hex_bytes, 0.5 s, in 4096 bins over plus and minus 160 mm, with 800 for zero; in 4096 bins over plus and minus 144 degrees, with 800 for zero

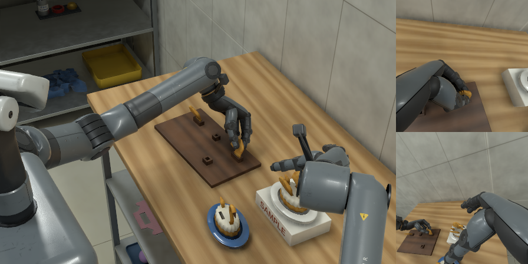R 200 718 829, -41 59 70, 90 11 43, 96, tips 17 -13 122, 29 106 124, 6 107 125, -18 107 121. L 110 975 1196, 9 70 -71, -77 -40 -49, 4, tips 17 -35 124, 24 -56 124, 6 -55 125, -13 -40 61. Base. Camera 1029, 0 62 79, 100 0 0

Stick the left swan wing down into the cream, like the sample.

80080080080080080000080080080080080080080080080080080080097091F7507F87FA80AFFF7F58107FB8008008008008008007FF7F37EF800800800
